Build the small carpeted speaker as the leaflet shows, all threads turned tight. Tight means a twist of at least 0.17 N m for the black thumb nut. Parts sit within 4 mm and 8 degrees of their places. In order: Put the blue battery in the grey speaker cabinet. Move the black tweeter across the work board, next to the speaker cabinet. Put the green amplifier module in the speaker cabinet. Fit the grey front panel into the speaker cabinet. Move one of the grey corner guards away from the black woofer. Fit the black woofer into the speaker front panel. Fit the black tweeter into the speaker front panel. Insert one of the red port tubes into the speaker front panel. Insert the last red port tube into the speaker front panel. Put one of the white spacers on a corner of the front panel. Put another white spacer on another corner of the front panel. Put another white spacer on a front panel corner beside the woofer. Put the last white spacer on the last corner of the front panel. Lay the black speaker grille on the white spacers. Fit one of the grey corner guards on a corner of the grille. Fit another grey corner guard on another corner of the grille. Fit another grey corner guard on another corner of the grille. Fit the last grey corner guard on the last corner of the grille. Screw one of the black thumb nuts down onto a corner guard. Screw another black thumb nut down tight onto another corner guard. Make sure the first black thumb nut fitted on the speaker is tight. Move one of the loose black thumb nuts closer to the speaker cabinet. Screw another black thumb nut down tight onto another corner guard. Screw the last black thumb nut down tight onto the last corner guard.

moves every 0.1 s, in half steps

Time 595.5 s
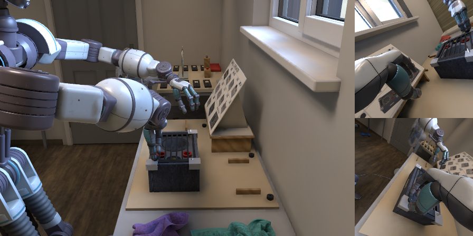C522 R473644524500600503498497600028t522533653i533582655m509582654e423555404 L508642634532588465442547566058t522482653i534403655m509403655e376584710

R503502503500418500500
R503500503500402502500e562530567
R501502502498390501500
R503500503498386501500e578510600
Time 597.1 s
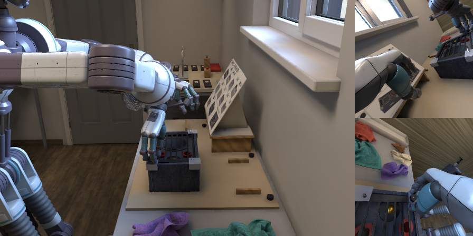C522 R473649525498600497457496410028t522533653i534582655m509582654e455553456 L508642634532588465442547566058t522482653i534403655m509403655e376584710

hold
hold
R500500500t500503500i500496500m500497500
R500498500t500505500i500494500m500495500
hold
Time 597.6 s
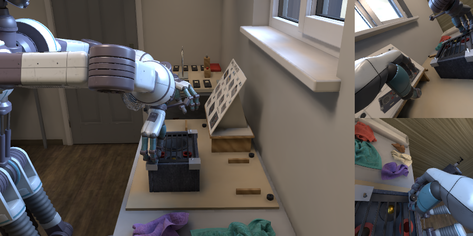C522 R473649525498600497457496410023t522536653i534579655m509580654e455552456 L508642634532588465442547566058t522482653i534403655m509403655e376584710

R500500500500504500500t499504500i500494500m500495500
R500500500t499504500i500499500m500495500
R500500500500510500500t500499500m500498500
R500498500500536500500t500505499i499495499m500498499
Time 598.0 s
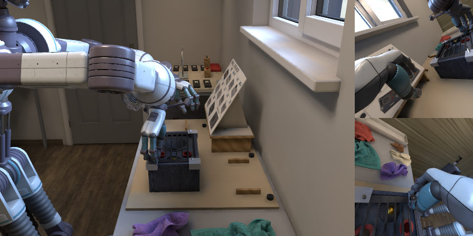C522 R473649525498600497453496412018t522538653i534577655m509576655e455553456 L508642634532588465442547566058t522482653i534403655m509403655e376584710

R502500499500566500500t501511497i499492498m500496498e496518483
R502500499500590500500t501509497i499493498m500497498
R500500498500604500500t502510497e485524453
R500500498500612500500t503511497i499493497m499496498
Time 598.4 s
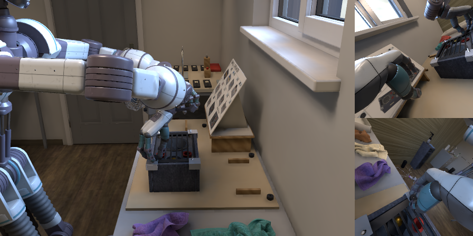C522 R473649525497600498411496454014t521540653i534574655m509574653e454558449 L508642634532588465442547566058t522482653i534403655m509403655e376584710

R500498498502614499500t503513496i499493497e466516421
R499498498502614499500t503515496i498491497m500495498
R499498498502612499500e448508401
R497498497502612500500t503516495i498490497m500495498e439502396
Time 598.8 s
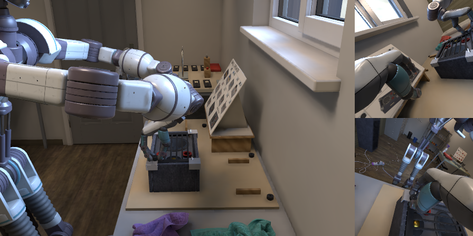C522 R474649524497600500406497534013t521540653i534574654m509573653e445560432 L508642634532588465442547566058t522482653i534403655m509403655e376584710

R497498497502614499500e431494394
R497498497502614499500e425486397
R495498497505610497500e426478409
R496498499505596497500
